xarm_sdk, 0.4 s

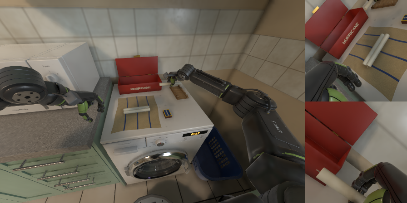R 697 -310 929, 28 -1 -96, 96 -7 28, 9, tips 16 37 122, 23 61 125, 6 61 124, -10 43 56, -22 42 50. L 447 134 994, 1 0 -100, -85 53 -1, 42, tips 15 -19 124, 24 -75 125, 6 -75 125, -10 -40 66, -22 -39 60. Base. Camera 105 -22 1305, 75 -19 -64, -25 -97 0
right.set_servo_cartesian([697.2, -309.9, 929.3, 164.0, -0.4, 86.2])
right.set_gripper_position(83)
right.move_thumb(15.7, 36.7, 122.2)
right.move_index(23.4, 60.9, 124.7)
right.move_middle(5.6, 61.3, 124.1)
right.move_ring(-10.3, 42.7, 55.6)
right.move_little(-22.0, 42.1, 50.5)
left.set_servo_cartesian([447.2, 134.1, 994.4, -179.6, 0.0, -122.1])
left.set_gripper_position(370)
left.move_thumb(15.0, -18.5, 124.4)
left.move_index(23.7, -75.3, 125.3)
left.move_middle(6.0, -75.3, 125.2)
left.move_ring(-9.7, -40.2, 66.5)
left.move_little(-21.5, -39.4, 59.7)
base.move(0.0, 0.0, 0.0)

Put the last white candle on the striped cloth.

right.set_servo_cartesian([634.1, -207.6, 925.5, 158.9, -0.4, 84.7])
right.set_gripper_position(0)
right.move_thumb(15.6, 47.6, 119.2)
right.move_index(22.4, 53.9, 122.7)
right.move_middle(5.6, 55.3, 122.1)
right.move_ring(-10.4, 43.0, 55.2)
right.move_little(-21.6, 42.1, 50.4)
left.set_servo_cartesian([447.4, 134.5, 994.5, -179.6, 0.0, -122.1])
left.set_gripper_position(372)
left.move_thumb(15.1, -18.1, 124.4)
left.move_index(23.7, -74.8, 125.4)
left.move_middle(6.3, -75.2, 125.3)
left.move_ring(-9.8, -39.9, 66.4)
left.move_little(-21.4, -39.5, 59.7)
